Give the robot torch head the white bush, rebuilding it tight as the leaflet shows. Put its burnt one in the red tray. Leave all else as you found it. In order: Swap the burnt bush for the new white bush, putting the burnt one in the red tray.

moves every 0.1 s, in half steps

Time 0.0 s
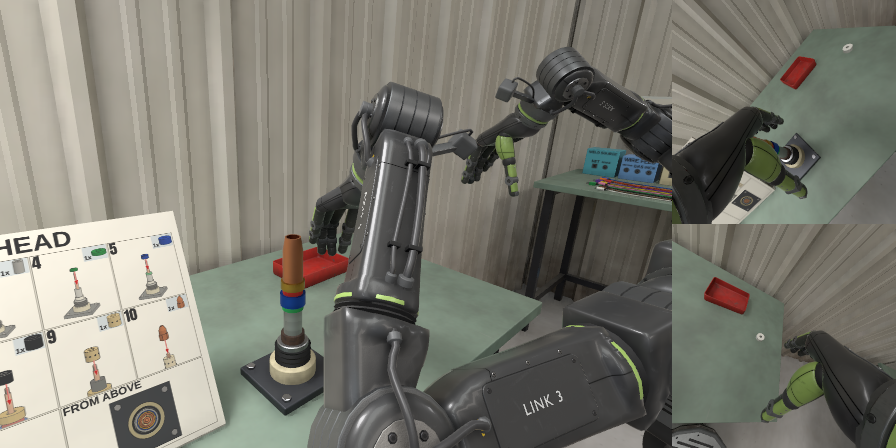C518 R577538437500600500456500590096t515488623i521606624m504606625r487607622l472604602e656513444 L512555377500600499543499410096t515512623i521394624m504394625r487393622l472396602e512561303

R502498500 L502498500
R504488499 L502486500
R504470501500498500500e508472483 L502470500
R510460503500494500500e521460477 L502444500
R518460502500488502500e532464484 L504420499
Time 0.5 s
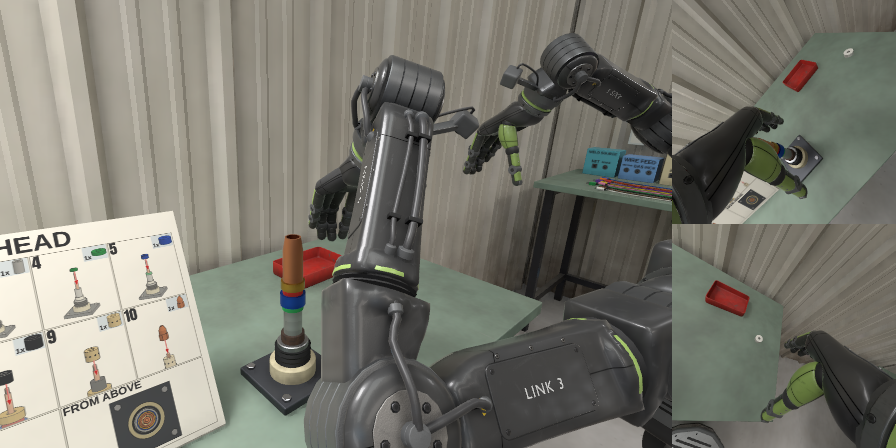C518 R578533437501600500454500589096t515488623i521606624m504606625r487607622l472604602e658508441 L511549377500600499543499410096t515512623i521394624m504394625r487393622l472396602e512555304

R531472502500480502500e540482501 L506410501
R541486505500472500500 L507412507
R545496504500468500500 L515432518500504500500
R545500504500466500500 L525456533500510500500
R543500504498466500500 L535478550500514502500
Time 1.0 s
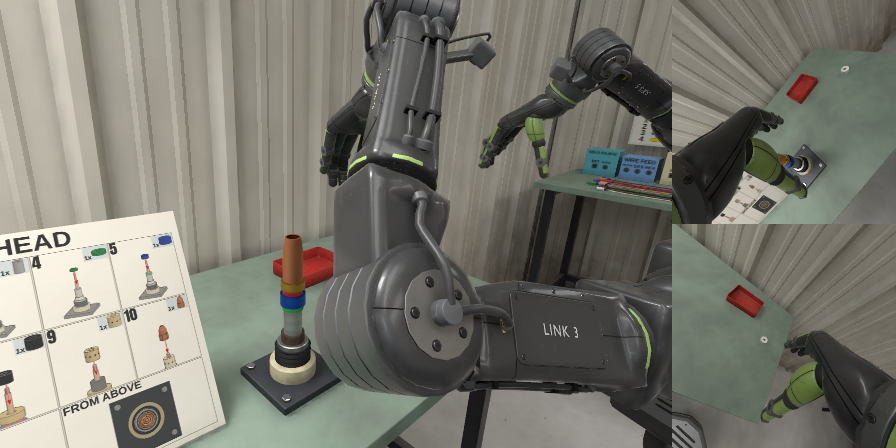C518 R589530438500600501431500572096t515488623i521606624m504606625r487607622l472604602e672508446 L515530382500600499538499408096t515512623i521394624m504394625r487393622l472396602e513536307

R543498504498468500500 L543490565502516502500
R537498505500474500500 L550496574502516500500
R529498504500480500500 L552498576500518500500
R516500502500488500500 L552498576502518500500e505458540
L552498574502518500500e506462544
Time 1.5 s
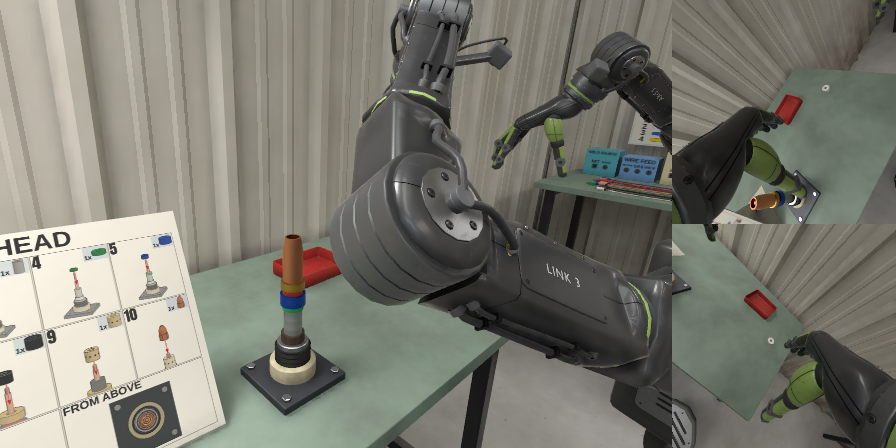C518 R596529438500600500419500558096t515488623i521606624m504606625r487607622l472604602e681514450 L527529399500600499524499403096t515512623i521394624m504394625r487393622l472396602e515523315

L552498572502518500500
L550498570502516500500
L542498559502514502500
L532498542502510502500
L519498524502506500500
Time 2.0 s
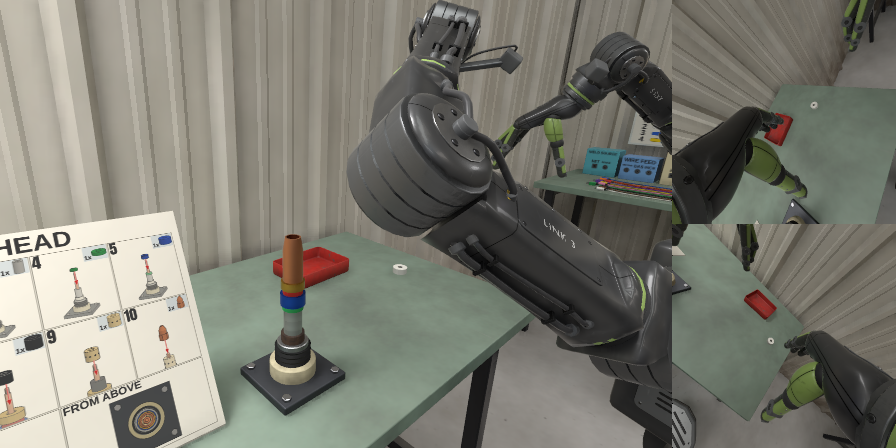C518 R595530439500600500419500558096t515488623i521606624m504606625r487607622l472604602e681514450 L538530416499600500511500401096t515512623i521394624m504394625r487393622l472396602e518513326

hold
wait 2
R504498499
hold
L504496499
R506498499 L506494499
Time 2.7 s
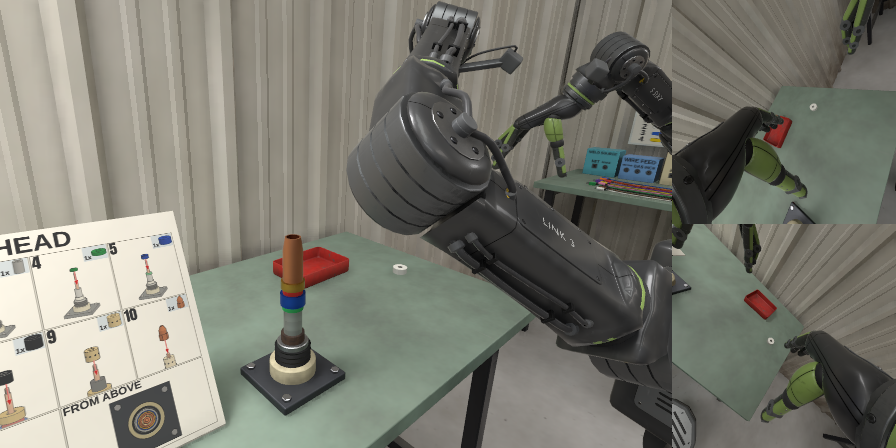C518 R595529438500600500419500558096t515488623i521606624m504606625r487607622l472604602e681514450 L539530417500600500510500400096t515512623i521394624m504394625r487393622l472396602e519513327

hold
R506496499
hold
L502498500
hold
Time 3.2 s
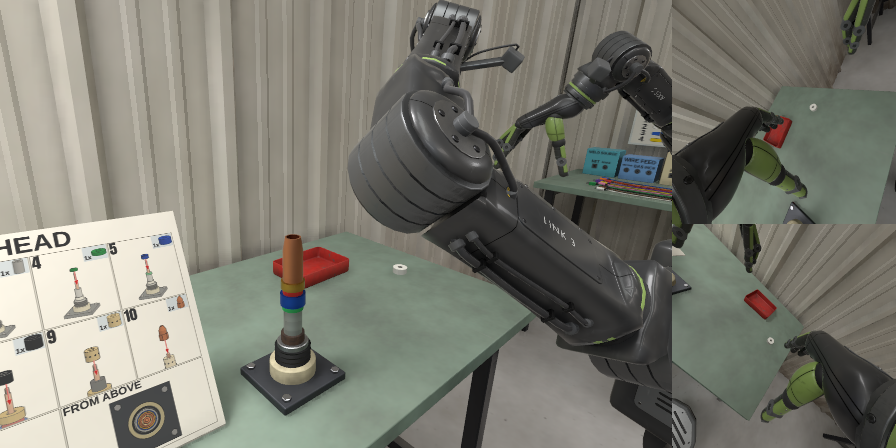C518 R596529438500600500419500558096t515488623i521606624m504606625r487607622l472604602e681514450 L539529417500600500510500400096t515512623i521394624m504394625r487393622l472396602e519512327

B501505502
B502513507
B503523512
B504532516
R492500497500500498500 B505540520
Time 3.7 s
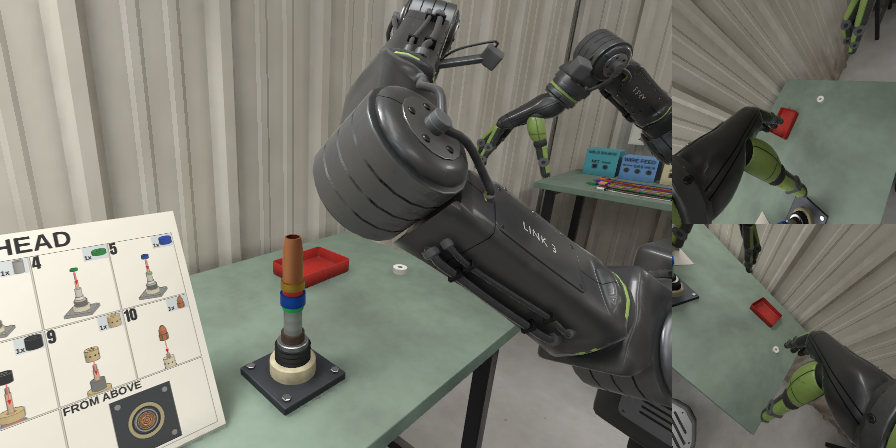C518 R583529433500600500417500555096t515488623i521606624m504606625r487607622l472604602e669514449 L527529410500600500514500401096t515512623i521394624m504394625r487393622l472396602e511512321

B506547524
R500498498 B506553528
B506558530
B507562532
B507564532
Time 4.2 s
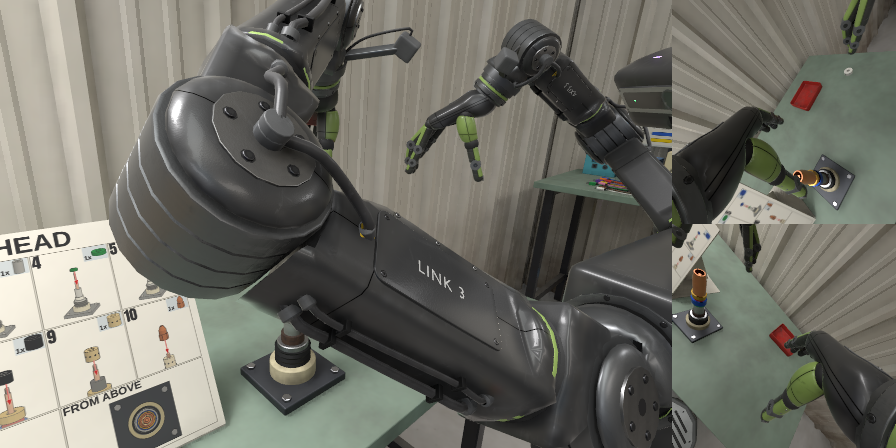C518 R545529416500600500411500546096t515488623i521606624m504606625r487607622l472604602e632514441 L492529387500600500524500403096t515512623i521394624m504394625r487393622l472396602e488512297

B507564533
B507563532
B507560531
B507556529
B506552527
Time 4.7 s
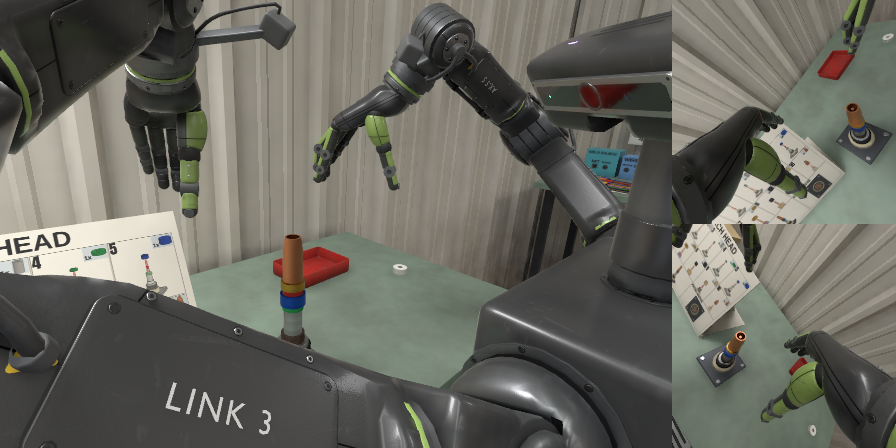C518 R507529393500600500406500535096t515488623i521606624m504606625r487607622l472604602e590514428 L458529358500600500535500407096t515512623i521394624m504394625r487393622l472396602e464512268

B506546523
B505538519
B504529515
B502520511
B501510506
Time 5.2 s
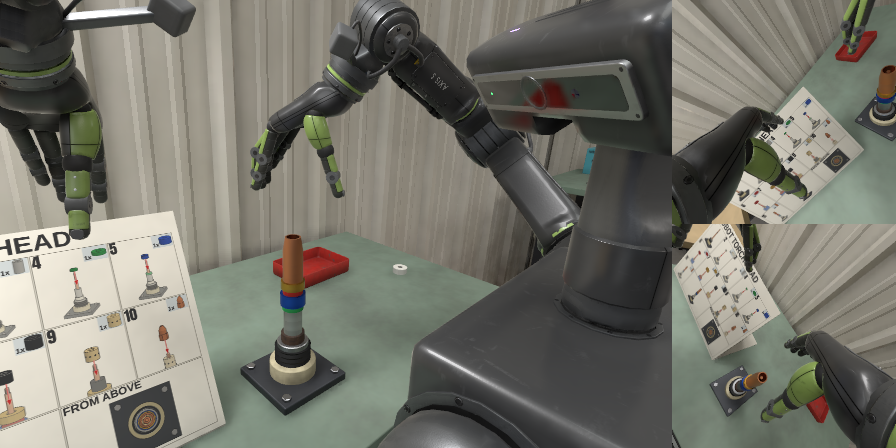C518 R489529380500600500404500529096t515488623i521606624m504606625r487607622l472604602e567514419 L442529342500600500541500409096t515512623i521394624m504394625r487393622l472396602e452512251

hold
hold
hold
hold
hold
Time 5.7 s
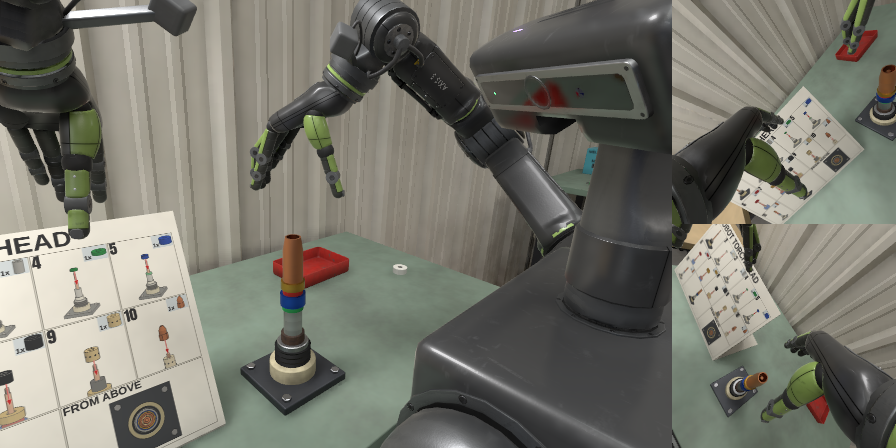C518 R490529380500600500404500529096t515488623i521606624m504606625r487607622l472604602e566514418 L443529342500600500541500409096t515512623i521394624m504394625r487393622l472396602e452512250

R502498500 L502498500
Ri501500500r500492501l500499501
Ri502500500m501500500r500462496l502480507
Rm502500500r502437471l505448498
Ri502500500m502500500r502445450l507437471
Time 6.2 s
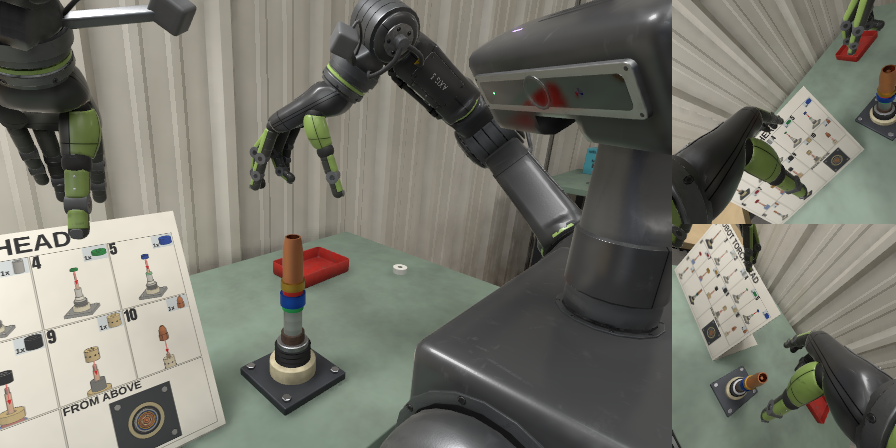C518 R490529380500600500404500529096t515488623i523605624m505606625r487568617l474582609e566514418 L443529342500600500541500409096t515512623i521394624m504394625r487393622l472396602e452512250

Rr502472451l505457452
Rr501495472l502486460
Rl500500482
Rr500501497
R502508500t500511501i500485501m500488500r500500498l501500498
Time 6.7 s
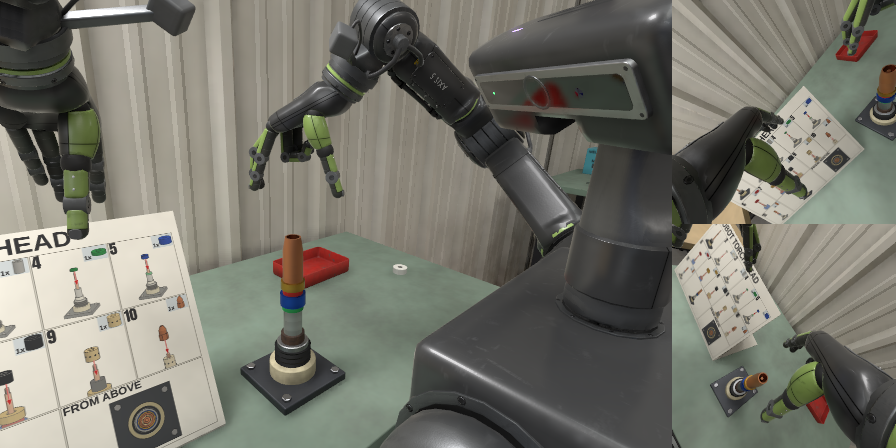C518 R489529380500600500404500529096t515488623i524605624m506606625r490540567l478539561e566514418 L443529342500600500541500409096t515512623i521394624m504394625r487393622l472396602e452512250

R500526500t500512501
R498546500t500513501i500487500m500488500
R498564500t500512500i500490500m500488500
R500568500500498500500t500513500i500488500m500488500
R500562500t500512500i500494500m500488500
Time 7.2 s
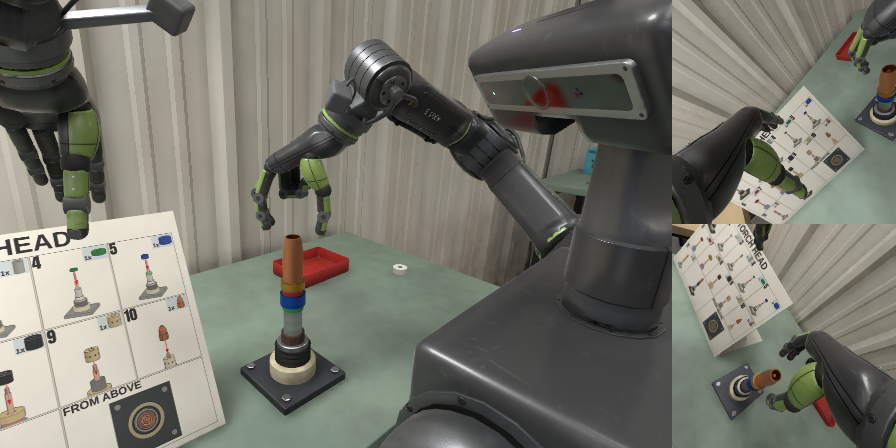C518 R489542380500600500404500529064t515507624i524584626m506587625r490540566l479539560e566520422 L443529342500600500541500409096t515512623i521394624m504394625r487393622l472396602e452512250

R502554500t500504500i500496500m500495500
R502552500t500503500i500498500m500495500
R502546502t500499500i500499500m500499500
R504534501t501514498i499493499m500493498r500500499l500500499
R504520499t500503500i500499500m500499500r501500500l500501500
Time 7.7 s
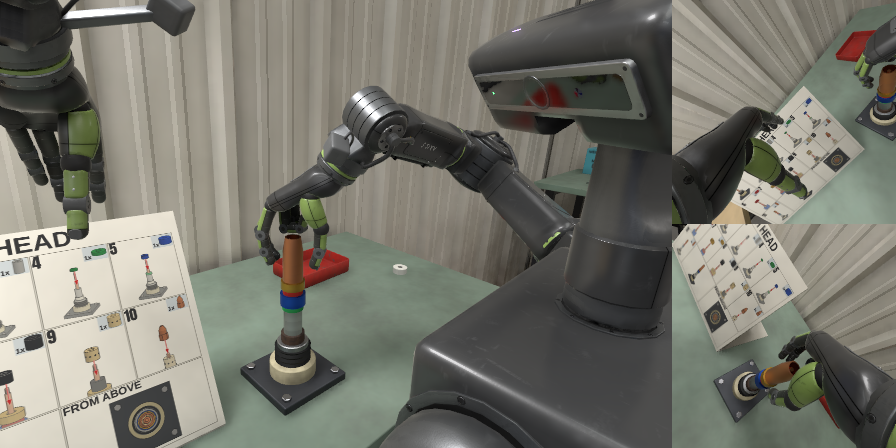C518 R488556380500600500404500529044t516518624i523577625m506577625r490540566l479539559e566526425 L443529342500600500541500409096t515512623i521394624m504394625r487393622l472396602e452512250

R502508500t501516498i499491499m500491498r500500499l500500499
Rt499495501i500502501m500502501r500500501l500500501
Ri500502500
hold
hold
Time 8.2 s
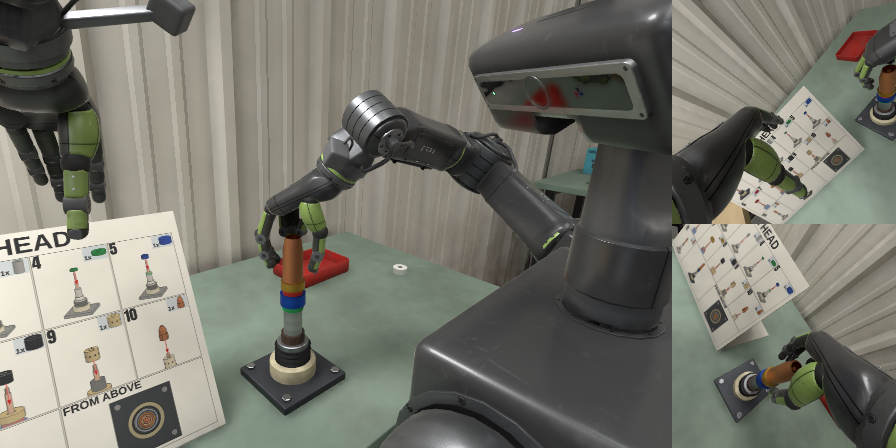C518 R488557380500600500404500529048t515515625i523578625m506578625r490540566l478539560e566527425 L443529342500600500541500409096t515512623i521394624m504394625r487393622l472396602e452512250

hold
R502498500
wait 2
Rt500506500i500495500m500495500
hold
Rt500506500m500495500
Rt500505500i500495500m500495500
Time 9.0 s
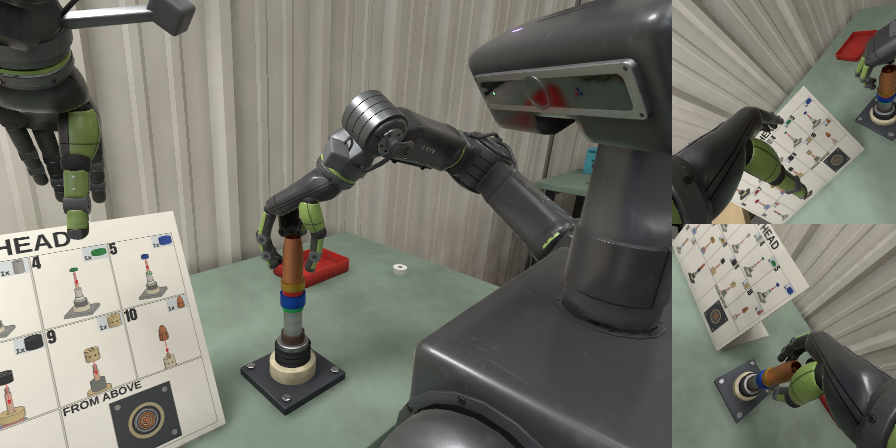C518 R488557380500600500404500529037t515521625i523573625m506573625r490540566l478539560e566527425 L443529342500600500541500409096t515512623i521394624m504394625r487393622l472396602e452512250

Rt500505500m500495500
Rt500505500i500496500m500495500
Rt500505500i500496500m500495500
Rt500505500i500496500m500495500
Rt500501500i500496500m500495500
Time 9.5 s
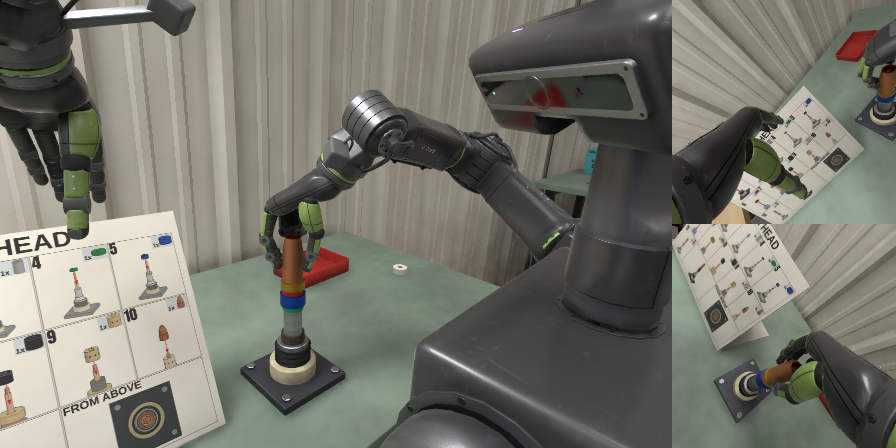C518 R488557380500600500404500529025t515526625i523566625m506566626r490540566l478539560e566527425 L443529342500600500541500409096t515512623i521394624m504394625r487393622l472396602e452512250

Ri500495500m500500499
Rt500500499i500498500m500500499
Rt501516496i499495499m500493498r500500498l500500498
Rt503529490i499490496m500487495r500500497l501500497
Ri499489496
Rm500487495r500500497l501501497
R500498502r500500497
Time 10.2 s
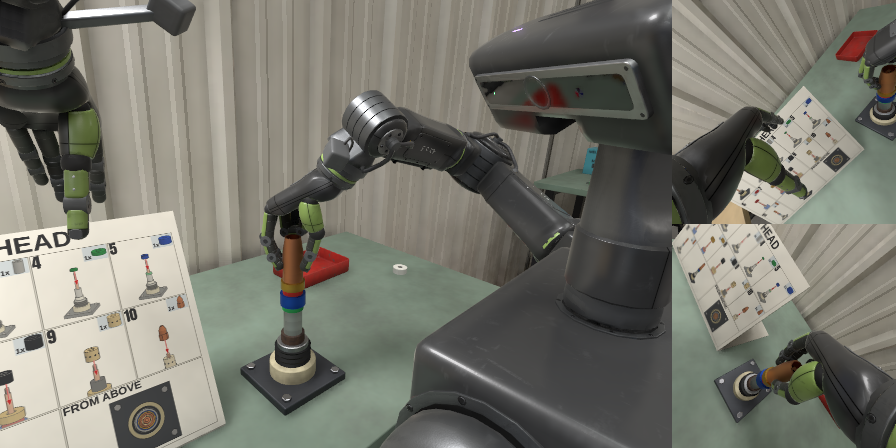C518 R488557380500600500404500529021t516528624i524564625m506565625r490540564l479539557e566527425 L443529342500600500541500409096t515512623i521394624m504394625r487393622l472396602e452512250

Rm499487495l501500498
Rt502527490i498489496m499486494r500500497l500500498
Rt502531489i497487496m499485494l500500498
Rt503534486i497486495m499483493r500500497l500500498
Rt503535485i497485495m499483492r500501497l500501498
Rl500501498
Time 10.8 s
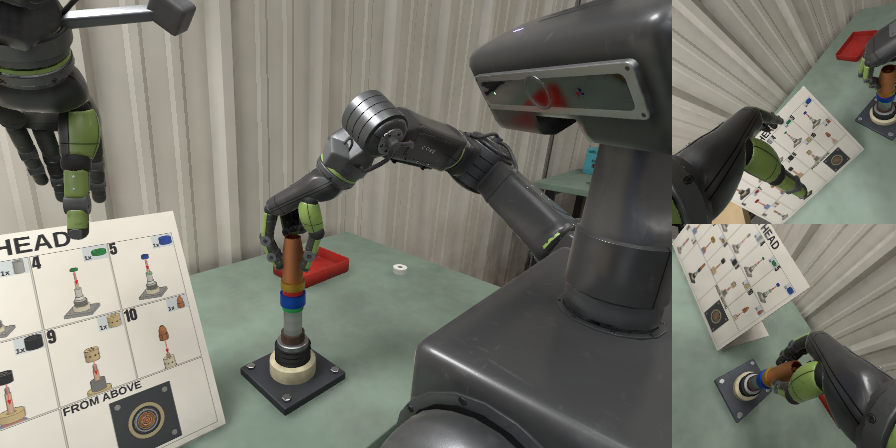C518 R488557380500600500404500529021t515529624i523564625m506565625r490540558l479540553e566527425 L443529342500600500541500409096t515512623i521394624m504394625r487393622l472396602e452512250

R501492504
R501486504
R500480502r499501499l500501499
R500476502
R500470502
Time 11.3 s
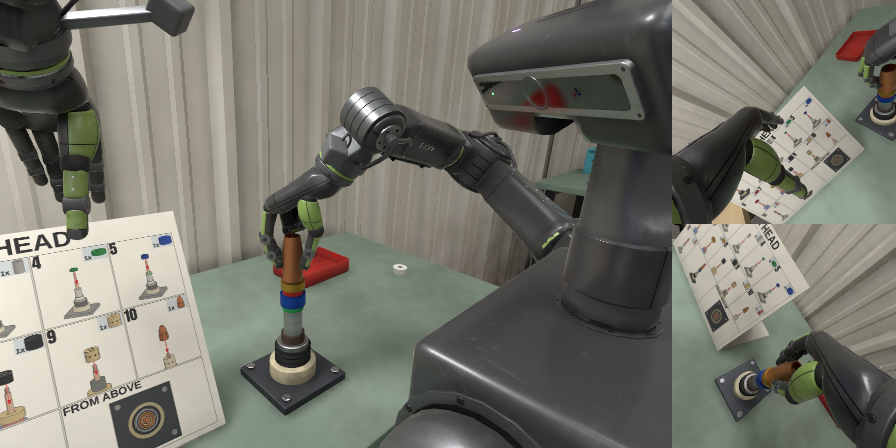C518 R488556380502600500404501528021t516529624i523564625m506565625r490541557l478541551e566526425 L443529342500600500541500409096t515512623i521394624m504394625r487393622l472396602e452512250

R502468502m500482491r500502499
R502468502
R503464504
R502468502t501533486m499481491
hold
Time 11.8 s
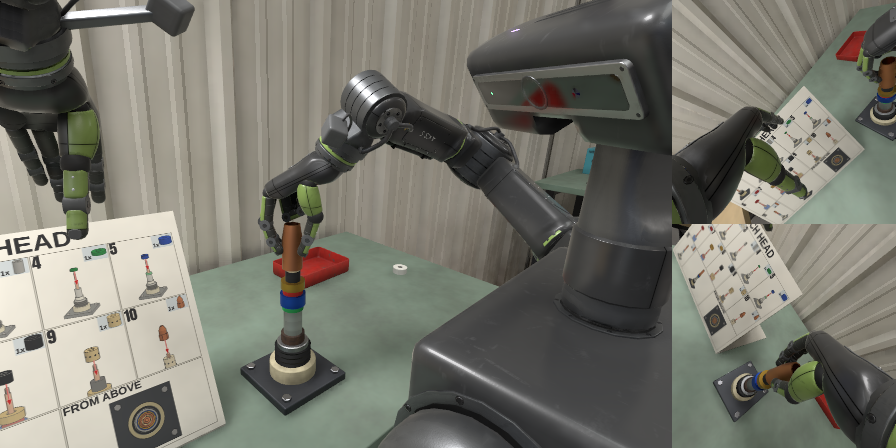C518 R488551380501600500404501529020t517530624i523563625m506565625r490543556l478542551e566524424 L443529342500600500541500409096t515512623i521394624m504394625r487393622l472396602e452512250

hold
R502500502
R502496502t500531487i499488496m500483492
R504482501t499527490i499491497m500485493
R502464500t498524491i499492497m500486494
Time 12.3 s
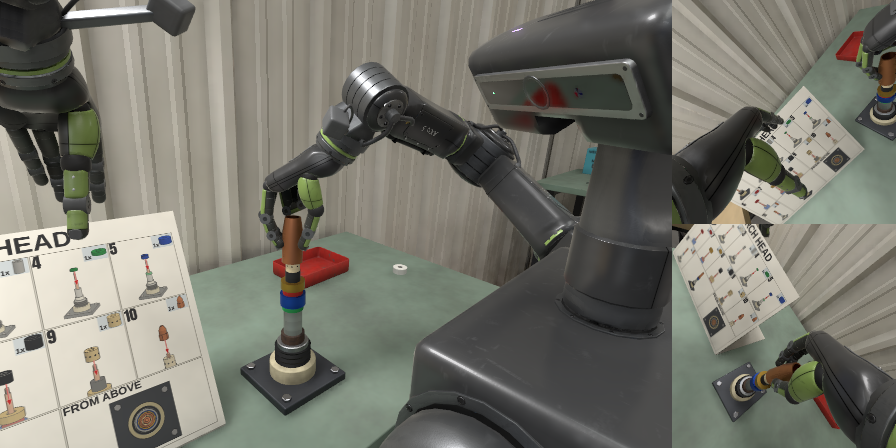C518 R488548380500600500404500529019t516530624i524562625m505566625r490543556l478542551e566523423 L443529342500600500541500409096t515512623i521394624m504394625r487393622l472396602e452512250

R502452500t498522493i499494498m500487495
R504448499t499520493
R504458503t500519494i499495498
R508466513t501518495i499496499
R518476532t500517495
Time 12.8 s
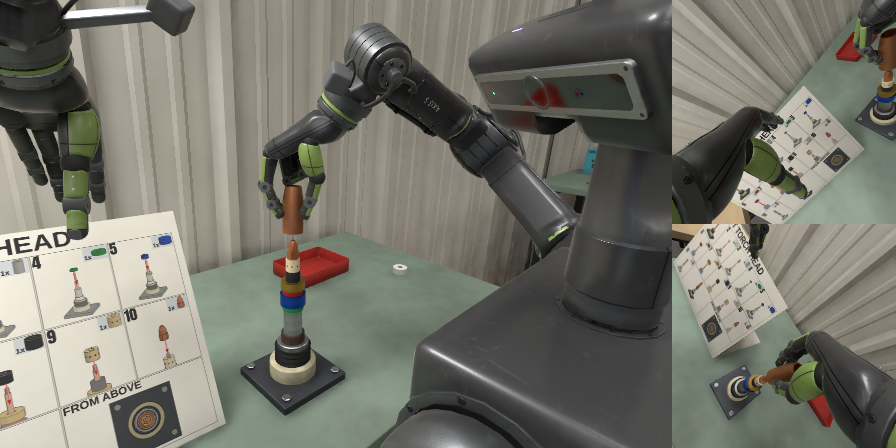C518 R488538380500600500404500529020t514530624i524562624m505567626r490543556l478542551e566518421 L443529342500600500541500409096t515512623i521394624m504394625r487393622l472396602e452512250

R529488553e543508518
R538508572500502500500
R541524579500504500500t501517495
R538546576500508500500i499496499
R533562566500512500500t501516495
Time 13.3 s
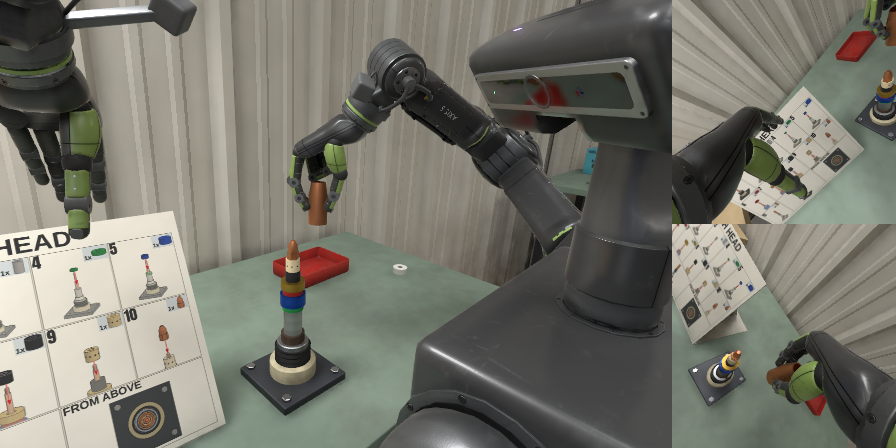C518 R497541399500600500405500532020t514529624i524562625m505566626r490543556l478542551e580525428 L443529342500600500541500409096t515512623i521394624m504394625r487393622l472396602e452512250

R532570560500512500500m501487494
R532572558500512500500
R532572558502512500500
R530572559502512500500
R530572561500512500500
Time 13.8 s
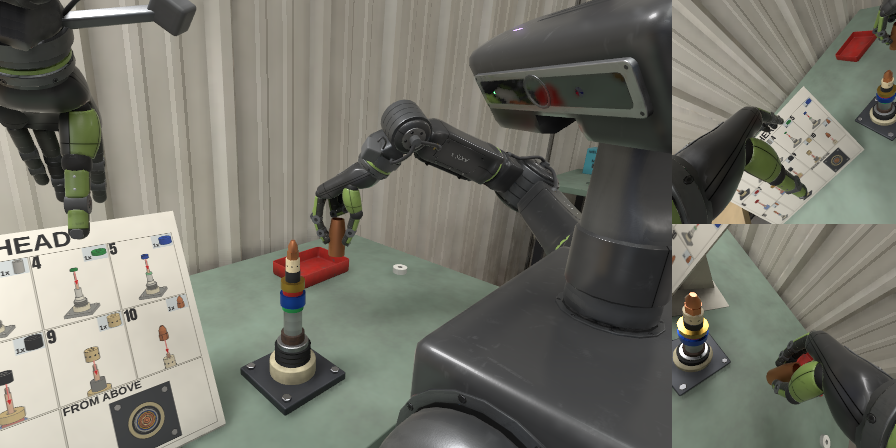C518 R505561415500600500409500542021t515529624i524562625m507566625r490543556l478542551e594539433 L443529342500600500541500409096t515512623i521394624m504394625r487393622l472396602e452512250

R532572560500512500500
R532572558500512500500
R530572557500512500500e548532496
R529572555502512500500
R527570549502510500500
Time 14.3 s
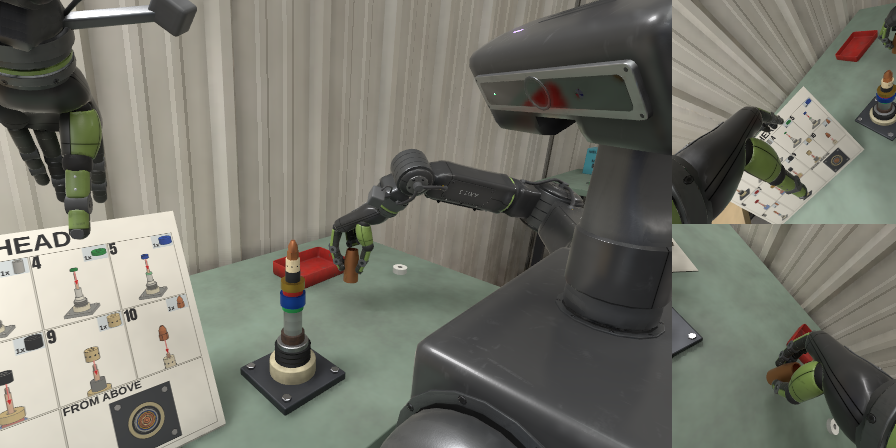C518 R511579430500600500414500551021t515529624i524562625m507566625r490543556l478542551e607549432 L443529342500600500541500409096t515512623i521394624m504394625r487393622l472396602e452512250

R518568532500506500500
R510562515500504500500
R504550503
R500538500
R500520500
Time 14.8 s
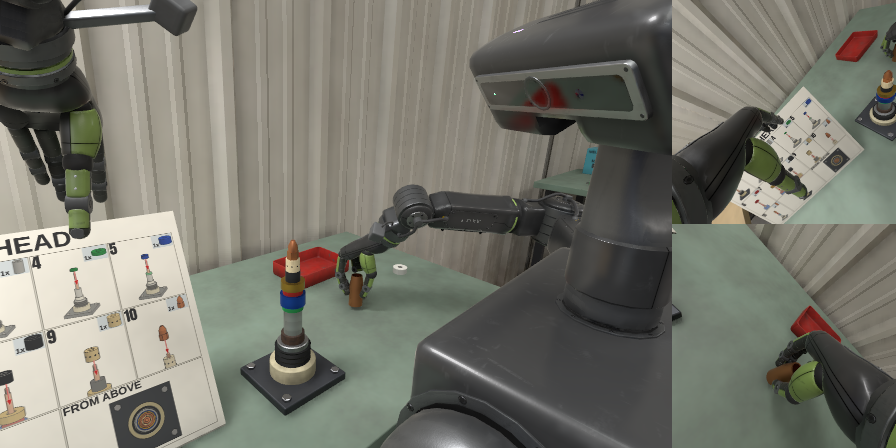C518 R515597436500600500417500555021t515529624i524562625m507566625r490543556l478542551e611555432 L443529342500600500541500409096t515512623i521394624m504394625r487393622l472396602e452512250

hold
hold
R502498498
hold
R499494496502500500500
R499490494506500499500
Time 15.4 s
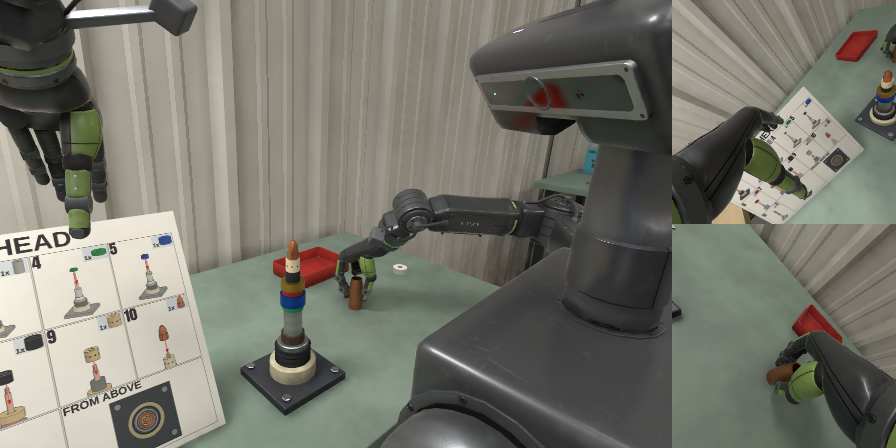C518 R515598436500600500417500555021t515529624i524562625m507566625r490543556l478542551e611556432 L443529342500600500541500409096t515512623i521394624m504394625r487393622l472396602e452512250

R497488492508500499500t502516495i499497499m499487494
R499490492506500499500
R499494494504500499500
R500496498
hold
hold
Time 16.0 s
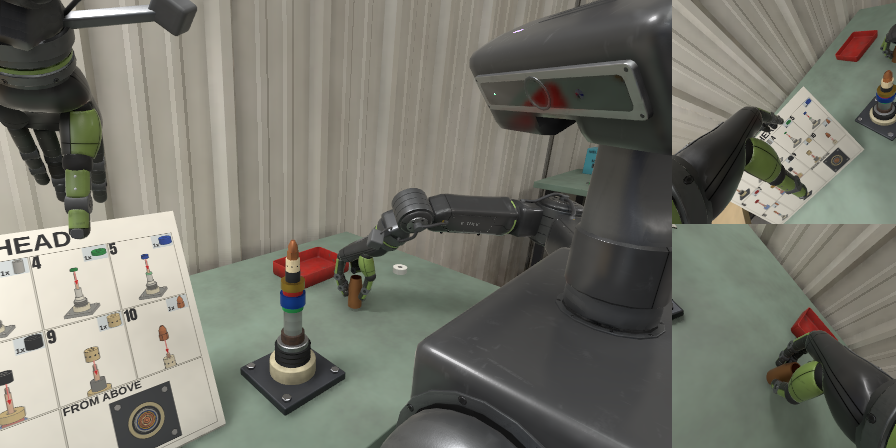C518 R514596435501600505417498555021t516529624i524563625m506565625r490543556l478542551e610555432 L443529342500600500541500409096t515512623i521394624m504394625r487393622l472396602e452512250

hold
hold
R500498498t499517495
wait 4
R502502498
R502506498
R500506500
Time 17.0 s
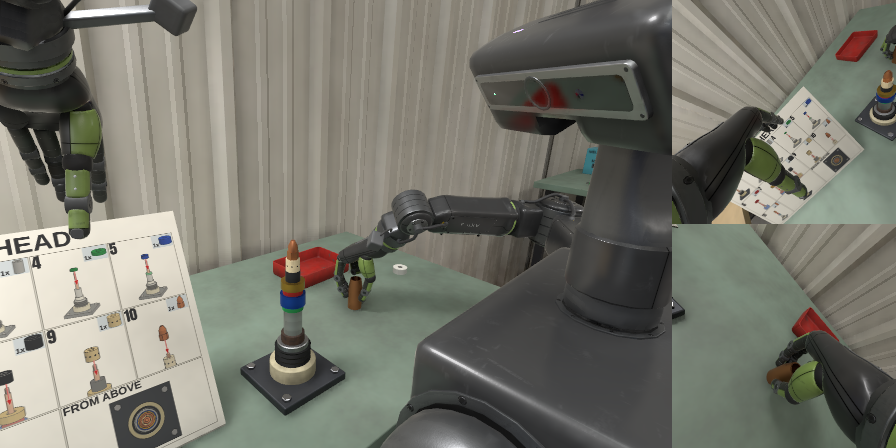C518 R514597434501600505417498555021t516529624i524563625m506565625r490543556l478542551e610555432 L443529342500600500541500409096t515512623i521394624m504394625r487393622l472396602e452512250

R500504500
R500504500
R502506498t498516496
R502506500
R502496500
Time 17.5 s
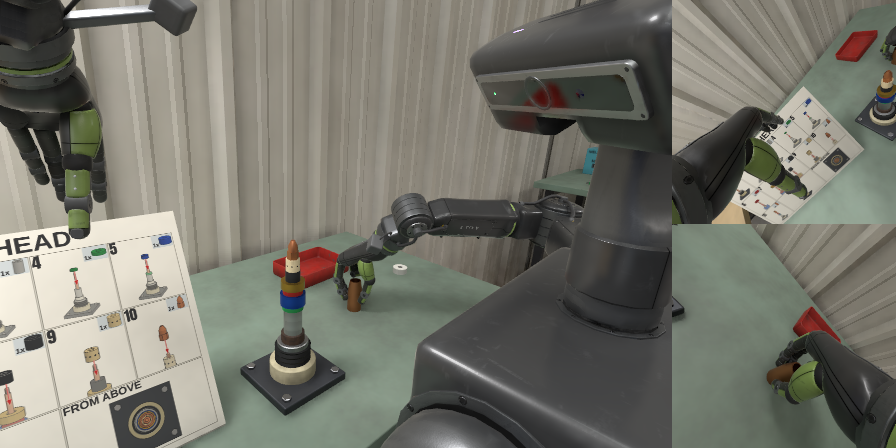C518 R514598435501600505417497555021t515529624i524562625m506566625r490543556l478542551e610556432 L443529342500600500541500409096t515512623i521394624m504394625r487393622l472396602e452512250

R502496500
hold
hold
hold
hold
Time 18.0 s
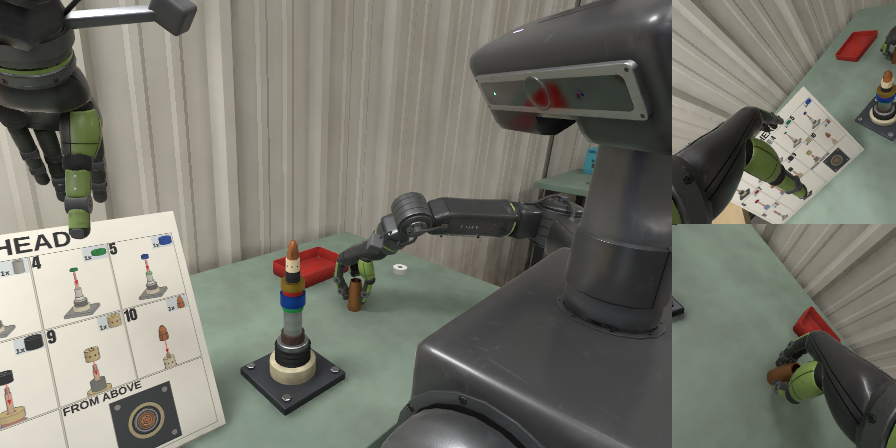C518 R514598435501600505417498555021t515528625i524562625m506566625r490543556l478542551e610556432 L443529342500600500541500409096t515512623i521394624m504394625r487393622l472396602e452512250

Rt500512497i500498500m500491497
Rt500503499i500499500m500497499
Rt500499500i500501500m500501500
R502494500t500496500i500504500m500503500
R502478500t500494500i500506500m500505500
